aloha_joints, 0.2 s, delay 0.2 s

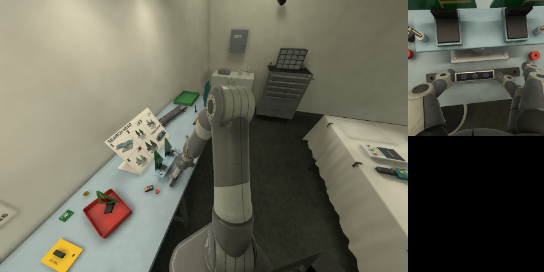R joints 30 28 21 128 47 13 -11, 571 -14 45, 37 24 -90, 59 -81 3, 85, tips 0 -58 176, 30 104 172, 0 51 178, -30 104 172. Torso joints 755. Camera 15 114 794, 66 -38 -65, -49 -87 0
[0.523, 0.490, 0.369, 2.228, 0.821, 0.221, -0.186, 0.56, 0.000, -0.058, 0.176, 0.030, 0.104, 0.172, 0.000, 0.051, 0.178, -0.030, 0.104, 0.172, 0.755]

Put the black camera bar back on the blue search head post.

[0.288, 0.347, 0.153, 2.151, 0.579, 0.427, 0.060, 0.46, 0.000, -0.047, 0.175, 0.030, 0.096, 0.175, 0.000, 0.035, 0.177, -0.030, 0.096, 0.175, 0.755]
